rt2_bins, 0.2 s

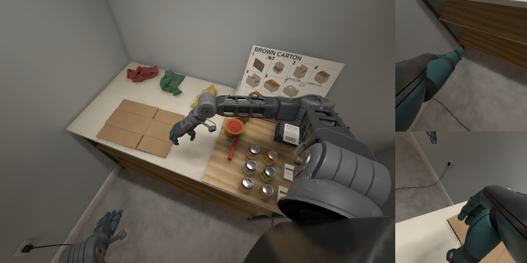R 434 -304 963, -1 0 -100, 67 74 -1, 54, tips 15 13 124, 21 81 125, 4 82 125, -12 82 122. L 415 124 905, -33 9 -94, -90 26 34, 28, tips 55 -104 74, 26 -141 100, 5 -153 102, -17 -145 97. Base. Head -56 59. Camera 197 -56 1601, 29 -43 -86, -83 -55 0

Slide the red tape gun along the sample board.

0 128 128 128 128 128 128 111 128 128 128 128 128 128 128 128 128 128 128 128 128 128 128 128 128 128 181 128 128 128 128 128 128 128 128 128 128 128 128 136 131 105 128 128
